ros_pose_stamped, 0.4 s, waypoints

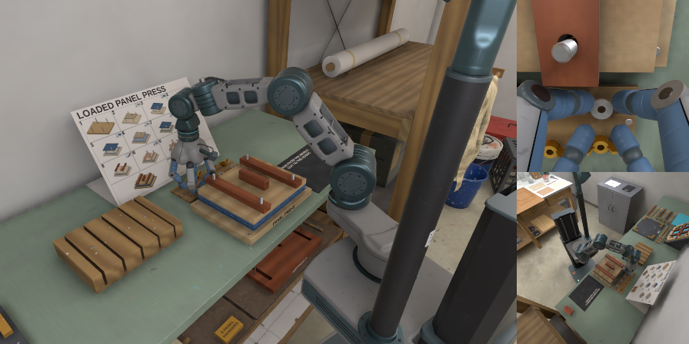R 576 268 43, 0 -1 -100, 47 88 -1, 30, tips 0 -25 157, 25 0 157, 0 25 157, -25 0 157. Base. Camera -270 623 666, 69 -49 -54, -56 -82 2
pose: {position: {x: 0.5764, y: 0.2678, z: 0.0435}, orientation: {x: -0.242, y: -0.970, z: 0.003, w: 0.001}}
gripper: {position: 0.0304}
thumb: {thumb_x: 0.0000, thumb_y: -0.0247, thumb_z: 0.1570}
index: {index_x: 0.0250, index_y: 0.0000, index_z: 0.1570}
middle: {middle_x: 0.0000, middle_y: 0.0247, middle_z: 0.1571}
ring: {ring_x: -0.0247, ring_y: 0.0000, ring_z: 0.1574}
base: {forward: 0.0000, left: 0.0000, turn_left: 0.000}

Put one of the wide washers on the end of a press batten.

pose: {position: {x: 0.5766, y: 0.2663, z: 0.0234}, orientation: {x: -0.242, y: -0.970, z: 0.003, w: 0.001}}
gripper: {position: 0.0312}
thumb: {thumb_x: 0.0000, thumb_y: -0.0249, thumb_z: 0.1571}
index: {index_x: 0.0254, index_y: 0.0000, index_z: 0.1571}
middle: {middle_x: 0.0000, middle_y: 0.0254, middle_z: 0.1573}
ring: {ring_x: -0.0251, ring_y: 0.0000, ring_z: 0.1576}
base: {forward: 0.0001, left: 0.0000, turn_left: 0.000}
